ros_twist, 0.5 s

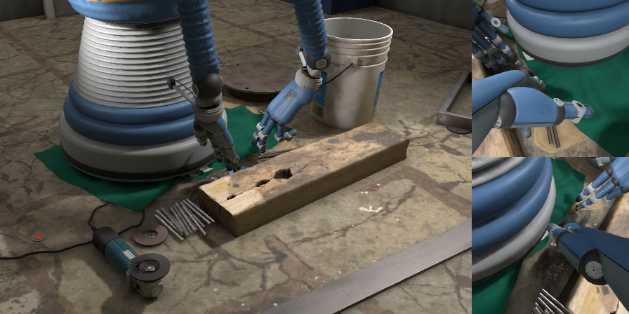R 401 -65 111, -8 -47 -88, -22 87 -45, 45, tips 93 165 118, 47 229 154, 8 245 163, -31 231 155. L 353 385 105, -21 44 -87, 20 89 40, 115, tips 117 -60 182, 45 -204 179, 10 -199 194, -20 -80 164. Camera 1627 -858 976, -68 54 -49, 61 79 1

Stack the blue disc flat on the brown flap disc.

right_twist: {linear: {x: 0.000, y: 0.000, z: 0.000}, angular: {x: 0.00, y: 0.00, z: 0.00}}
right_gripper: {position: 0.045}
right_thumb: {thumb_x: 0.000, thumb_y: 0.000, thumb_z: 0.000}
right_index: {index_x: 0.000, index_y: 0.000, index_z: 0.000}
right_middle: {middle_x: 0.000, middle_y: 0.000, middle_z: 0.000}
right_ring: {ring_x: 0.000, ring_y: 0.000, ring_z: 0.000}
left_twist: {linear: {x: 0.000, y: 0.000, z: 0.000}, angular: {x: 0.00, y: 0.00, z: 0.00}}
left_gripper: {position: 0.048}
left_thumb: {thumb_x: -0.071, thumb_y: -0.108, thumb_z: -0.068}
left_index: {index_x: 0.002, index_y: -0.016, index_z: -0.020}
left_middle: {middle_x: -0.004, middle_y: -0.047, middle_z: -0.041}
left_ring: {ring_x: -0.009, ring_y: -0.192, ring_z: -0.073}
